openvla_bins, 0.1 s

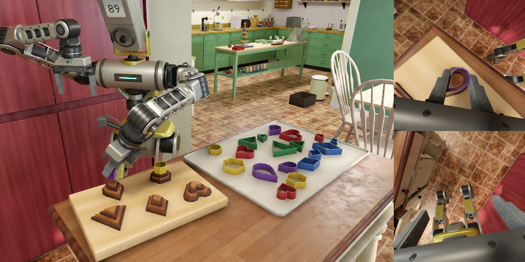R -420 -140 1051, -1 92 40, -99 -7 13, 110. L -242 108 850, -52 67 53, 40 -36 84, 33. Base. Camera 546, 1 -92 -40

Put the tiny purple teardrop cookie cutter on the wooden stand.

128 128 128 128 128 128 255 128 133 130 127 129 125 67 128 128 128
